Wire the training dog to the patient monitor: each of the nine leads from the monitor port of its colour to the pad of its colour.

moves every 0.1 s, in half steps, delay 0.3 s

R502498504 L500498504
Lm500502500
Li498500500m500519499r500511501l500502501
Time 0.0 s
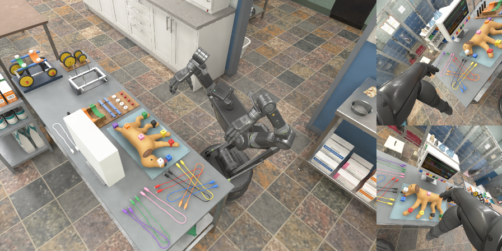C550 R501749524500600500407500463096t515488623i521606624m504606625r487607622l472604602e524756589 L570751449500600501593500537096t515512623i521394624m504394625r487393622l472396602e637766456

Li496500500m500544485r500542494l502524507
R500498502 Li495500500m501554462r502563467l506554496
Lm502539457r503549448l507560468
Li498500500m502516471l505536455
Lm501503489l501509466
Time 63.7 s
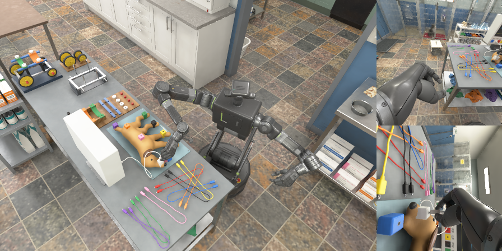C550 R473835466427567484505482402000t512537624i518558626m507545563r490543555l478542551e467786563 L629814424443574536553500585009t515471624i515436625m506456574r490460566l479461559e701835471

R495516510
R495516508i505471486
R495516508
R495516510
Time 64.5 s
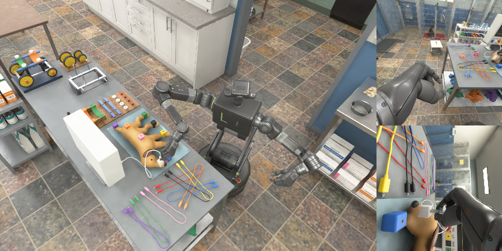C550 R473836468427566483505481402000t513538624i516559626m507545563r490543555l478542551e466787565 L629814424443574536553500585009t515471624i515436625m506456574r490460566l479461559e701835471

R496516504e500504494
Re500500496
R498514506
R496512506
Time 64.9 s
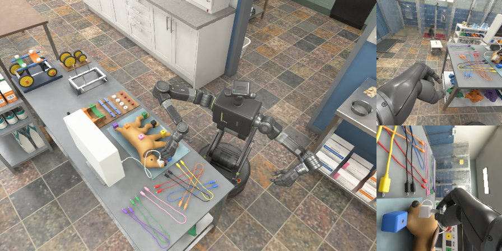C550 R473837467427566483505481402000t512538623i516559626m507545563r490543555l478542551e466787565 L629814425443574536553500585009t515471624i515436625m506456574r490460566l479461559e701835471

R494512506
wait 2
R496506504
R500500502
R500496502
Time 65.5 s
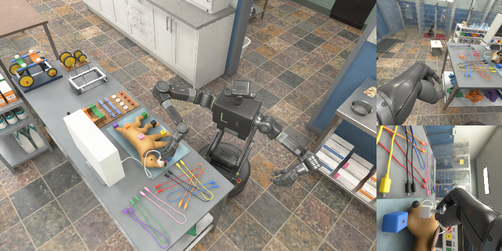C550 R473837467427566484505481402000t512538623i516559626m507545563r490543555l478542551e466786564 L629814424443574536553500585009t515471624i515436625m506456574r490460566l479461559e701835471

R500496502
hold
hold
hold
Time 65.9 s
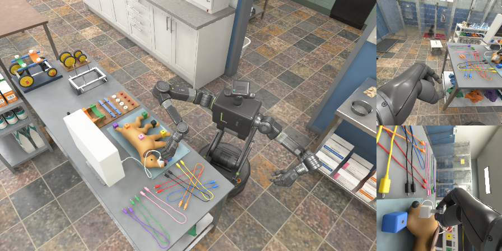C550 R473837467428567484505482402000t513537624i516559626m507545563r490543555l478542551e467786564 L629814424444574536553500584009t515471624i515436625m506456574r490460566l479461559e701835471

Rt504520493i505476490 L477482487506496504500
R502494502t501507498i501492497 L456468471511492509500
R516472503498502494500t500499500i500501500 L441482456513490511500e501438482
R532448504495504490500 L437506450515490513500e474490466
R534436504491508481500t500499500i500502500 L452512465511492509500e466516464
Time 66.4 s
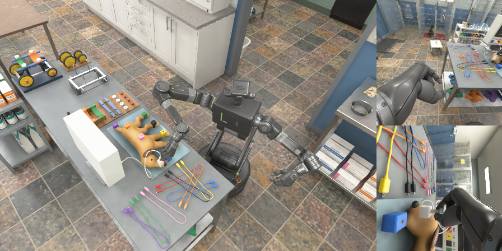C550 R473836467427567485505483402000t513537624i516558626m507545563r490543555l478542551e467786564 L627813423443573536553499585009t515471624i515436625m506456574r490460566l479461559e702833470

R520446503490512471500t501495500i500505500m500499503r500498502l500499502 L475504484
R504452504488514465500t501494500m500498504r500499504l500499503
R498456504488514463500t502495500m500499507r500498507l501497504
R496454504488514463500l501499505
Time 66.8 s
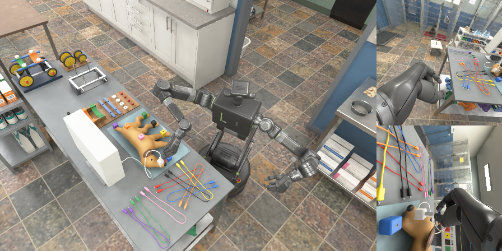C550 R478829467432571485501480402002t513536624i516560626m507545563r490543555l478542551e468782564 L616812415436566539548495588009t515471624i515436625m506456574r490460566l479461559e699827465

R496456502488514463500r500500504
R494456506488514463500m499500502r500500502l500500503
R493458508488514463500m499500502r500500502
R491458515488514463500m500500502l500500502 L500498504
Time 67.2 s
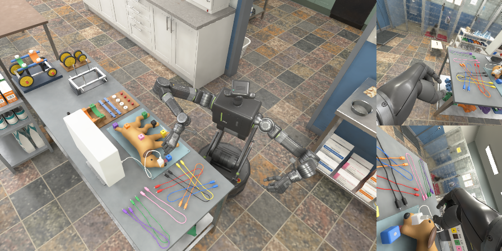C550 R479820468450585484485473405009t514530624i516564626m507544570r490541562l479539556e468781568 L615812414435565539547495588009t515471624i515436625m506456574r490460566l479461559e698828465

R489460519488516463500m500500502r500500502
R488462525488516465500i499500499m500500502r500499501
R486468529488514465500e496510538
R486472533486514465500
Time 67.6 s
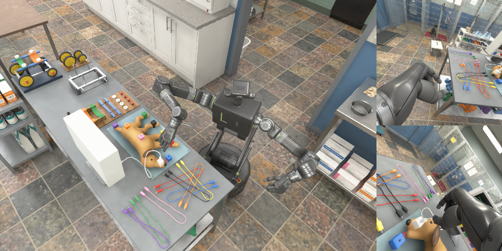C550 R479813469472594480469472409010t515530624i516564626m506544572r490541565l478539559e467782573 L615812414435565539547495588009t515471624i515436625m506456574r490460566l479461559e698828465

R484476537488514463500
R484480539488514463500
R484484539488514463500
R484486539488514465500
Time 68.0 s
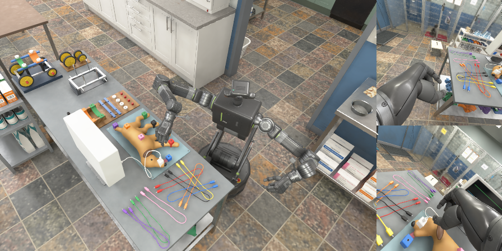C550 R477806473494596473453474416009t515529624i515564625m506544574r490540566l478539560e466785580 L615812414435565539547495588009t515471624i515436625m506456574r490460566l479461559e699828465

R485488541488514465500
R485490541488514465500
R485492543488514463500
R485492543488514463500
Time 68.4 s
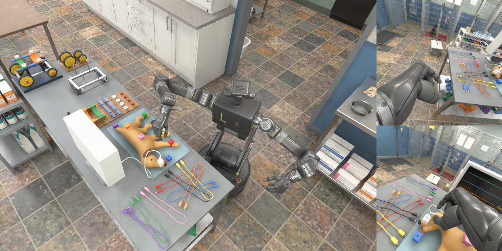C550 R475803481515592465439481423009t515529624i515564625m506544574r490540566l478539560e465791589 L615812414435565539547495588009t515471624i515436625m506456574r490460566l479461559e698828465

R487494541490514465500
R488494533492510472500
R494496524493508480500
R497496514495504488500
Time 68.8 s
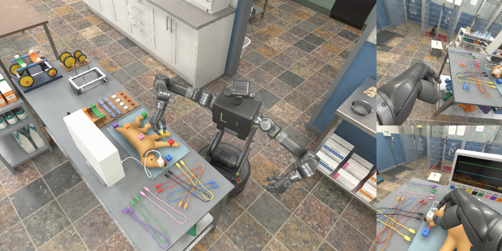C550 R473801488534582454428492431009t515529624i515564625m506544574r490540566l478539560e466798599 L615812414435565539547495588009t515471624i515436625m506456574r490460566l479461559e698828465

hold
hold
hold
B501501498
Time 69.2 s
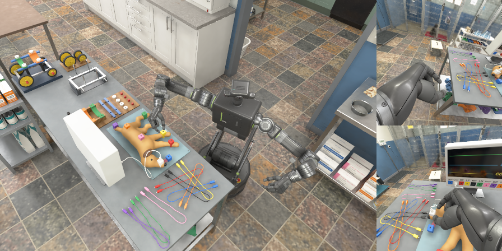C550 R471800493543574448423500436009t515529624i515564625m506544574r490540566l478539560e467802604 L615812414435565539547495588009t515471624i515436625m506456574r490460566l479461559e698828465

B504503490
B508507477
B514511463
B519514451
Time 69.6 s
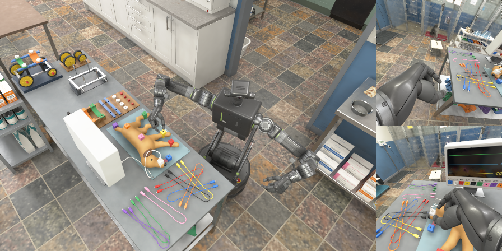C550 R471800493543574448423500436009t515529624i515564625m506544574r490540566l478539560e467802604 L615812414435565539547495588009t515471624i515436625m506456574r490460566l479461559e698828464

B523517441
R498500498 B526519432
B527520428
B529521425
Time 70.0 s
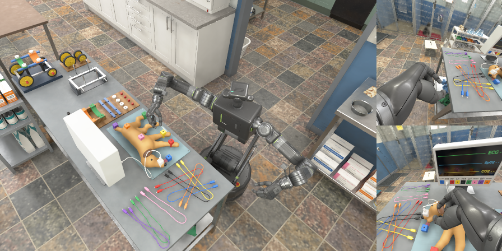C550 R465800502536574443416500446009t515529624i515564625m506544574r490540566l478539560e472802610 L598812406440565546558495581009t515471624i515436625m506456574r490460566l479461559e689828449

B529521426
B528521427
B525519433
B523517439
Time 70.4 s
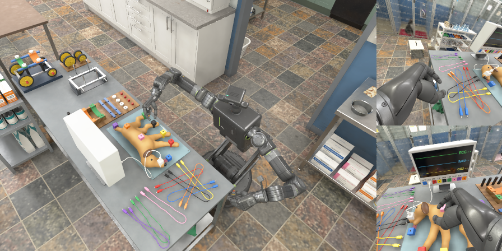C550 R455800517523574437406500465009t515529624i515564625m506544574r490540566l478539560e486802622 L564812395452565558574495567009t515471624i515436625m506456574r490460566l479461559e663828418

B519514451
B515511461
B509507475
B504504488
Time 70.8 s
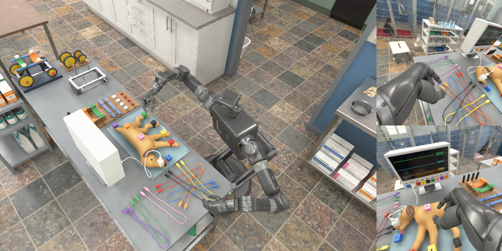C550 R450800532511574434401500484009t515529624i515564625m506544574r490540566l478539560e501802630 L533812391464565567586495551009t515471624i515436625m506456574r490460566l479461559e634828394

hold
hold
hold
hold
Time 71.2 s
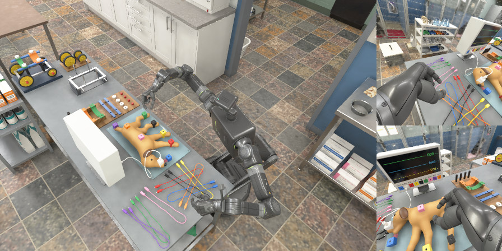C550 R449800538506574433400500491009t515529624i515564625m506544574r490540566l478539560e508802632 L523812392468565569589495546009t515471624i515436625m506456574r490460566l479461559e620828386

hold
hold
hold
L464512498508496501500
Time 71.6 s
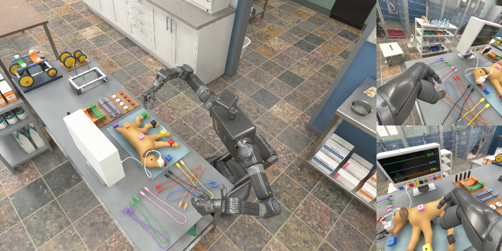C550 R449800538506574433400500490009t515529624i515564625m506544574r490540566l478539560e508802632 L523812392468565569589495546009t515471624i515436625m506456574r490460566l479461559e620828386

L424528497516492501500
L400540496520490501500
L400540496520488501500
L402540496520486503500
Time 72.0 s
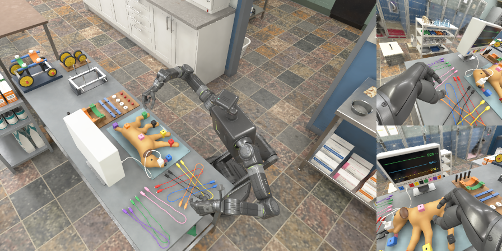C550 R449800538506574433400500490009t515529624i515564625m506544574r490540566l478539560e508802632 L519814391467563570588494547009t515471624i515436625m506456574r490460566l479461559e619829386

L402540496518488503500
L404538496510488501500
L402538496502488500500
L402534498490488499500
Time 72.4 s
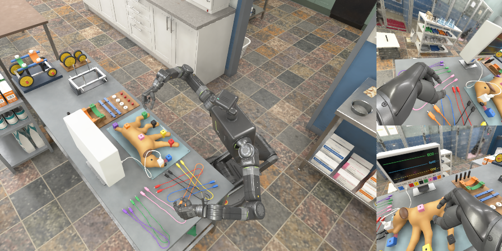C550 R449800538506574433400500490009t515529624i515564625m506544574r490540566l478539560e508802632 L498821390461552576584487552009t515471624i515436625m506456574r490460566l479461559e602837386

L402534498484488497500
L402534498478488497500
L404536498478490497500
L404538500478490497500
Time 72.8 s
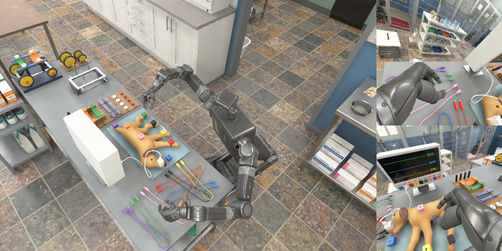C550 R449800538506574433400500491009t515529624i515564625m506544574r490540566l478539560e508802632 L478829390456553573580487558009t515471624i515436625m506456574r490460566l479461559e586841389

L406540500478488497500
L412546502478488497500
L420552505480490497500
L446548505488494499500
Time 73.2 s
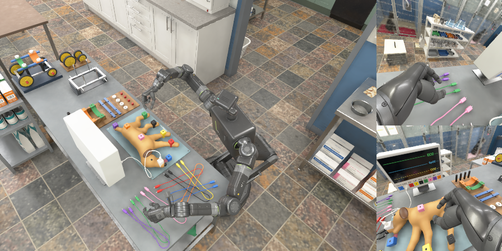C550 R449800538506574433400500491009t515529624i515564625m506544574r490540566l478539560e508802632 L458838389453564561576494564009t515471624i515436625m506456574r490460566l479461559e570839394

L470538506494496500500
L490526503
L498516502
L502506500
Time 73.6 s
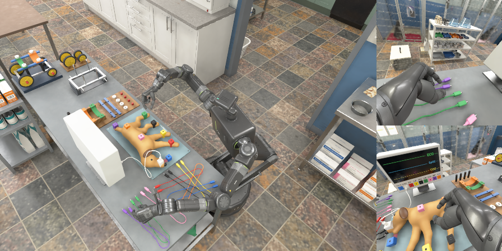C550 R449800538506574433400500491009t515529624i515564625m506544574r490540566l478539560e508802632 L443848390452570552573500569009t515471624i515436625m506456574r490460566l479461559e558839401

hold
hold
hold
hold
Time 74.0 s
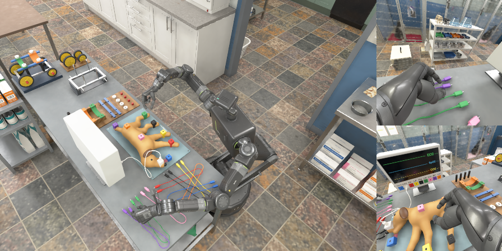C550 R449800538506574433400500490009t515529624i515564625m506544574r490540566l478539560e508802632 L442851390451571551572500569009t515471624i515436625m506456574r490460566l479461559e557840402

L504498500
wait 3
L478516505500504500500
L457532513500506500500
L461538515
L482530507
L498520500
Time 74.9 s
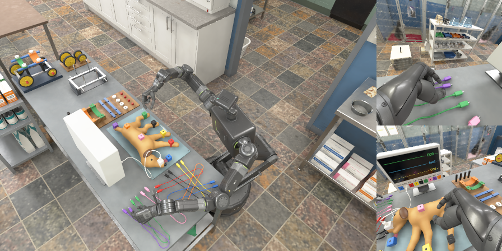C550 R449800538506574433400500490009t515529624i515564625m506544574r490540566l478539560e508802632 L441852390451571551573500569009t515471624i515436625m506456574r490460566l479461559e556840403

L502512498
hold
hold
hold
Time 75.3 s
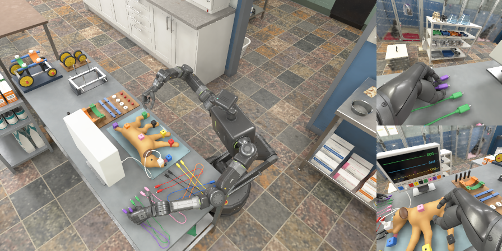C550 R449800538507574433400500490009t515529624i515564625m506544574r490540566l478539560e508802632 L435859392453571552574500567009t515471624i515436625m506456574r490460566l479461559e551840407

hold
Lt499497500i500503500
L504498500t500495500i501505500
Lt500495500i501505500
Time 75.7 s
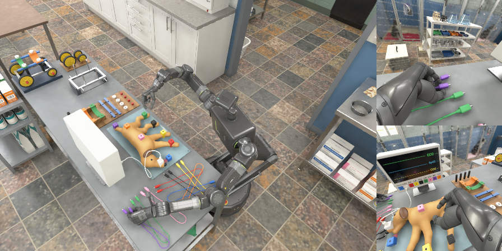C550 R449800538506574433400500490009t515529624i515564625m506544574r490540566l478539560e508802632 L435860392452571552574500567009t515471624i515436625m506456574r490460566l479461559e551841407

L504498498t500495500i501505500
Lt499497500i500502500
L502496498t500493497i501508497m500500499r500500499
L504482502t501485494i503516493m500500497r500500497l500500498
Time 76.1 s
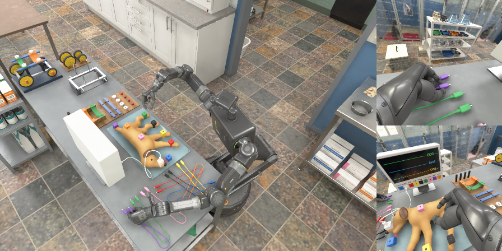C550 R449800538506574433400500490009t515529624i515564625m506544574r490540566l478539560e508802632 L436860392452571552574500567004t516467624i516440626m506456574r490460566l479461559e551841407

L506462506t501486495i502514495l501500497
L510438507504494500500t501489497i501510497m500500497r500500497e509478483
L514424507510488497500m500500497r500500497l501499497
L519410509514478497500m500500497r500500497
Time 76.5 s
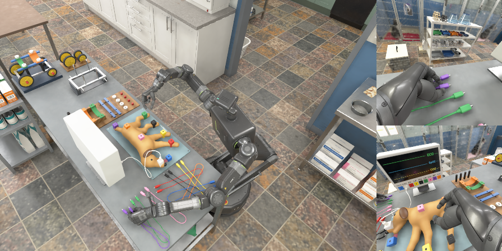C550 R449800538506574433400500490009t515529624i515564625m506544574r490540566l478539560e508802632 L436859392453571552574500567001t515466624i517443625m506456573r490460565l479461559e551840407

L519402513518472497500m500500497r500500497l500500498
L519400513520470495500m500500497r500499497l500500498
L517398513522470495500t502487496i502513495m500500497l500500498
L517396515522470495500t502490497i502510496m500500497r500499498l500499498
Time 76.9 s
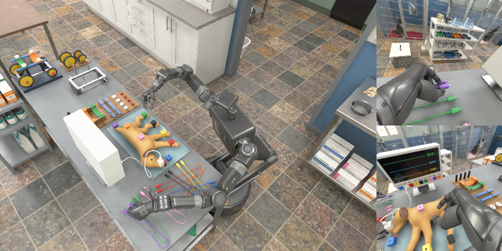C550 R449800538506574433400500490009t515529624i515564625m506544574r490540566l478539560e508802632 L438845394449569552568495573001t515465624i516442626m506456569r490460561l479460555e553836404

L517400517522470497500m500500497r500499498
L520402525522470497500l500499499e482448505
L520408537522470495500m500499498r499499499l500499499e481448509
L522420555522470495500e477454516
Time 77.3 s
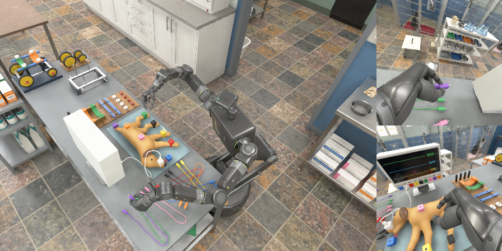C550 R449800538506574433400500490009t515529624i515564625m506544574r490540566l478539560e508802632 L441825396441563550551482584001t515465624i516442625m507456565r490459558l479460552e551828402

L521436573522470495500t501487495i501513495r500498499
L520456589522470495500t502484494i502515494
L518480595522470495500t502482493i503518493
L514502599522470495500t503480493i504520492
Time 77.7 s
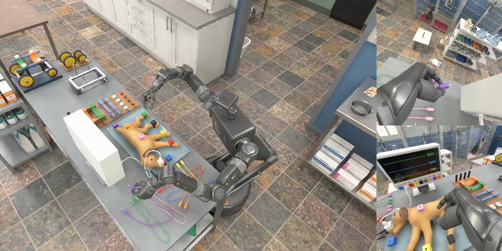C550 R449800538506574433400500490009t515529624i515564625m506544574r490540566l478539560e508802632 L444807403433558545532468589002t516465624i517442625m507455563r490458556l478458551e548819404

L514516599522470495500t503478491i504522490
L512524599522470495500t503477491i502523489
L510524594520472497500t505478491i499524489e469506540
L508518560514482497500t507478491i502523489e481498523
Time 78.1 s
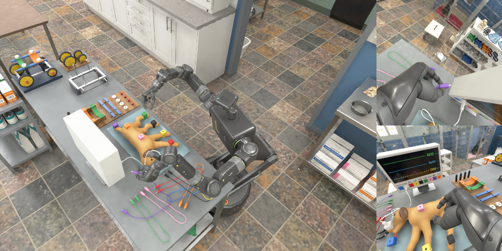C550 R449800538506574433400500490009t515529624i515564625m506544574r490540566l478539560e508802632 L447802422426555538511454588001t515464624i518442625m507455563r490457556l478458551e542817410

L505506520506492498500t507480492i503521491e494496506
Lt506477490i503523489e498496502
Lt503484494i503516493
Lt501491497i501510496
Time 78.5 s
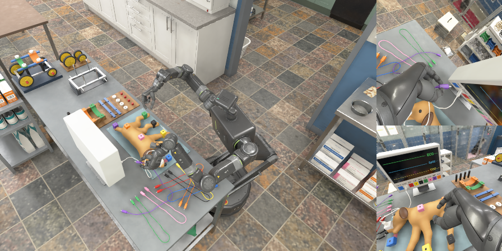C550 R449800539507574433400500490009t515529624i515564625m506544574r490540566l478539560e508802632 L448806439421553531494443582000t514464624i517443625m507455562r490457556l478458551e536819417

Li500510496
hold
hold
hold
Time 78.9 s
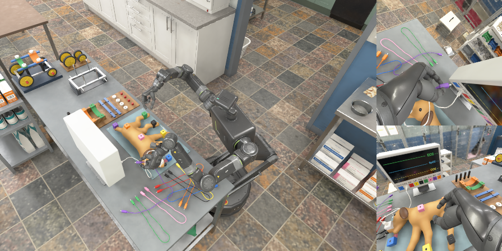C550 R449800538506574433400500490009t515529624i515564625m506544574r490540566l478539560e508802632 L448806439421553531493442582001t517465624i516442625m507455562r490457556l478458551e536818418

B500498501
B501494502
B502487505
B503479507
B504471510
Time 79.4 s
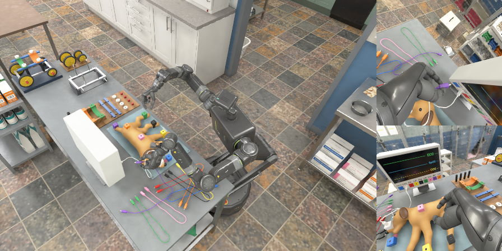C550 R449800538507574433400500490009t515529624i515564625m506544574r490540566l478539560e508802632 L448806439421553531493442581002t517465624i516442625m507455562r490457556l478458551e536818418

B506465512
B507459514
B508454516
B508449518
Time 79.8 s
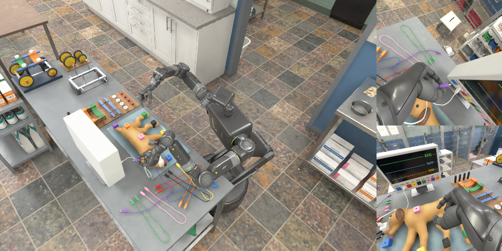C550 R443800543508574433401500488009t515529624i515564625m506544574r490540566l478539560e501802637 L445806444420553529491442581002t517465624i516442625m507455562r490457556l478458551e533818424

B509444520
B510440521
L502498502 B511438522
B510437522
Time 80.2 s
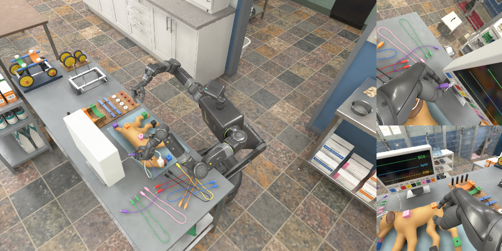C550 R430800552511574434401500483009t515529624i515564625m506544574r490540566l478539560e484802649 L437807453419553525487442581002t517465624i516442625m507455562r490457556l478458551e527818437

B511435523
B511434523
B511435522
Lt500490497 B511435523
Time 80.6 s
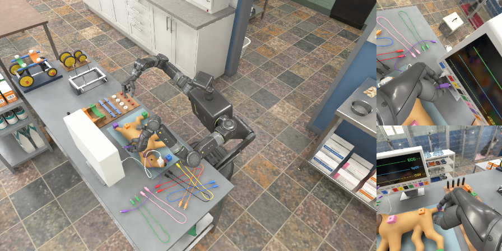C550 R412800564516574435403500477009t515529624i515564625m506544574r490540566l478539560e461802663 L426807466417553519482442580002t517465624i516442625m507455562r490457556l478458551e517818454

B511438522
B510442520
B509445519
B508450518
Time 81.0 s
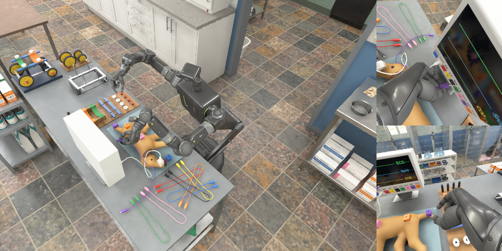C550 R393800574520574436405500470009t515529624i515564625m506544574r490540566l478539560e435802677 L413807478416553513476443578002t516465624i516442625m507455562r490457556l478458551e505818472

B507453517
B506460514
B506465512
B505472509
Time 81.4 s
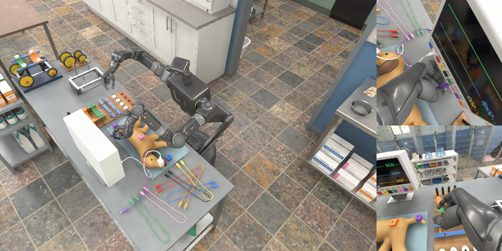C550 R378800582524574437406500465009t515529624i515564625m506544574r490540566l478539560e412802687 L403807486416553509472442577002t516465624i516442625m507455562r490457556l478458551e494819487

B503479507
B502487505
B501494503
hold
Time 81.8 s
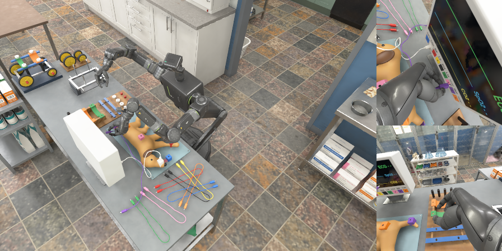C550 R367800586526574438408500462009t515529624i515564625m506544574r490540566l478539560e397802693 L396807492415553506469443576002t516465624i516442625m507455562r490457556l478458551e487819496

hold
hold
hold
hold
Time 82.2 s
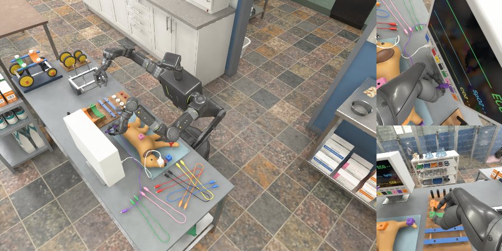C550 R366800586526574438408500461009t515529624i515564625m506544574r490540566l478539560e394802694 L395807492415553505469442576002t516465624i516442625m507455562r490457556l478458551e485819498

hold
hold
L492514531508488501500e492490507
L480534559516478501500e481484513
